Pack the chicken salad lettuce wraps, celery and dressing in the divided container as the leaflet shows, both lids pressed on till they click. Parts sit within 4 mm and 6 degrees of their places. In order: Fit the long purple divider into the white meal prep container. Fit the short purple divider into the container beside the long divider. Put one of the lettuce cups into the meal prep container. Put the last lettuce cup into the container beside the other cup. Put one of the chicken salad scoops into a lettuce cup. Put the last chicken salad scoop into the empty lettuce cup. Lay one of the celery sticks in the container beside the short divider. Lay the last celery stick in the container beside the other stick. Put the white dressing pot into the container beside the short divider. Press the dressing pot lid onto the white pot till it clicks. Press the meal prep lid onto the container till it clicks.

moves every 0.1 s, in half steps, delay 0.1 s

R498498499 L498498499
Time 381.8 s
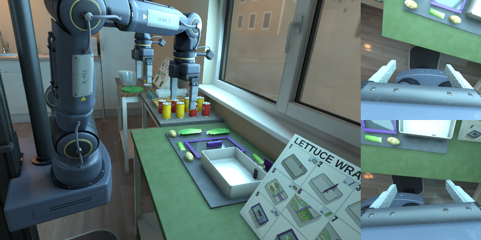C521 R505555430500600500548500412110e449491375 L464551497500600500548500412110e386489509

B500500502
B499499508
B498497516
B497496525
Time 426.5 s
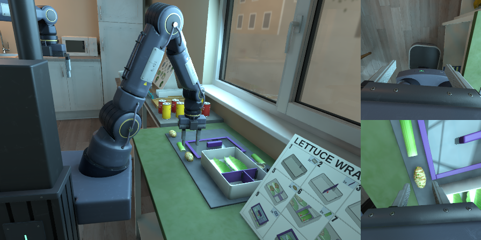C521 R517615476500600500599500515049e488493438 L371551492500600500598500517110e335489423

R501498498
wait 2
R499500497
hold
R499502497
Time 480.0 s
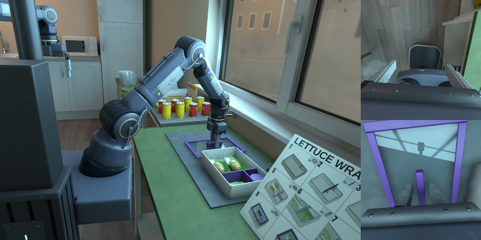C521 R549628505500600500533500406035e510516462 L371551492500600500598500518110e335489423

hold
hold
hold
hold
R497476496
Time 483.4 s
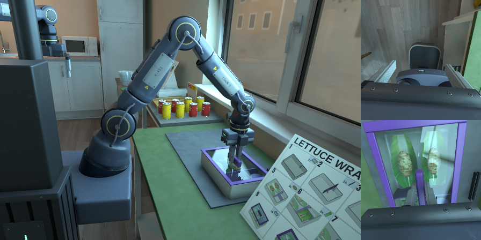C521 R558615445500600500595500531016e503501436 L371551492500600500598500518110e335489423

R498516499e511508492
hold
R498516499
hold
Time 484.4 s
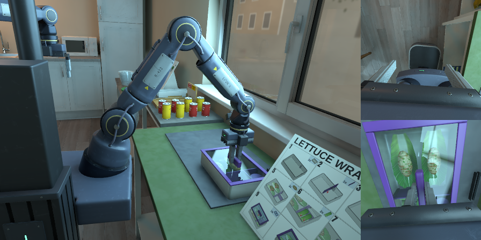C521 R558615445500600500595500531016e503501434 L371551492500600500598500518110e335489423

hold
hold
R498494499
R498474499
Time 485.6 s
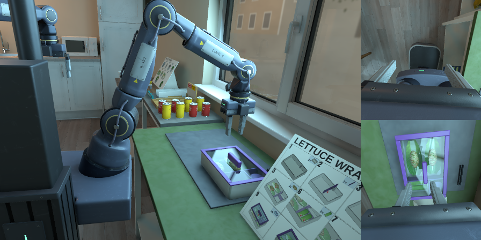C521 R554585444500600501595499531041e485492434 L371551492500600500598500518110e335489423

hold
R498498499
hold
hold
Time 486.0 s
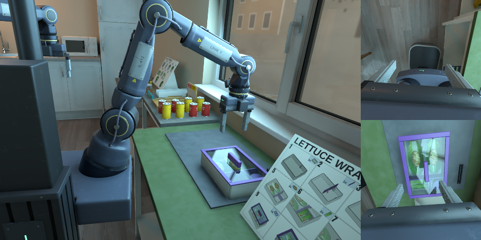C521 R553582444500600500595500531080e482491434 L371551492500600500598500517110e335489423

hold
hold
hold
hold
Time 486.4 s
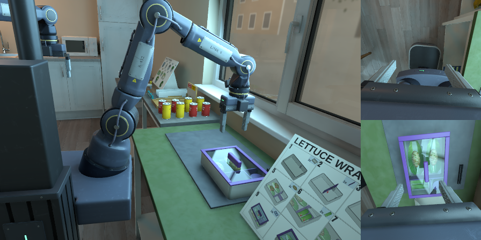C521 R553582444500600500595500531080e482491434 L371551492500600500598500518110e335489423

hold
hold
hold
hold
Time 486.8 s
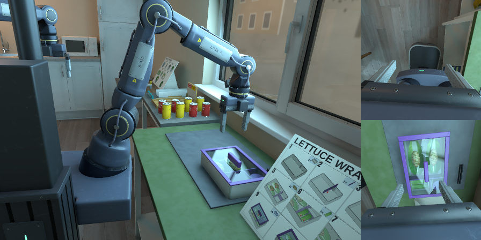C521 R553582444500600500595500531080e482491434 L371551492500600500598500518110e335489423

done
